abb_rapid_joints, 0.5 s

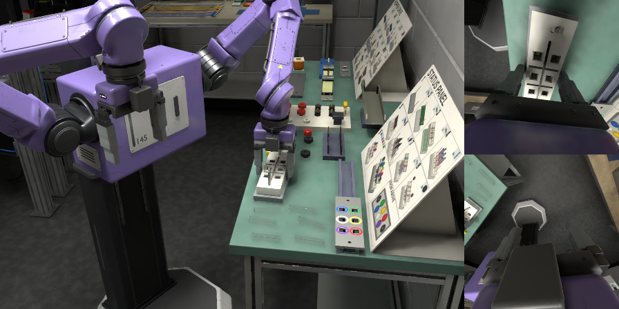R joints 170 48 43 106 1 -124 83, 390 -251 281, 0 0 -100, 0 -100 0, 94. L joints 148 34 37 128 -38 -67 18, 385 152 34, 0 0 -100, 88 47 0, 70. Torso joints 655. Camera 1029 -677 672, -60 63 -49, 74 67 -4
T_ROB_R: MoveAbsJ [169.6,47.9,42.6,105.9,1.1,-123.6,83.5], vmax, fine, tool0;
T_ROB_R: g_MoveTo 94.0;
T_ROB_L: MoveAbsJ [148.0,34.3,37.0,128.0,-38.1,-67.2,17.9], vmax, fine, tool0;
T_ROB_L: g_MoveTo 69.9;
Set_torso [655.1];

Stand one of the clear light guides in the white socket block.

T_ROB_L: MoveAbsJ [154.6,35.6,39.2,126.1,-27.8,-75.8,16.8], vmax, fine, tool0;
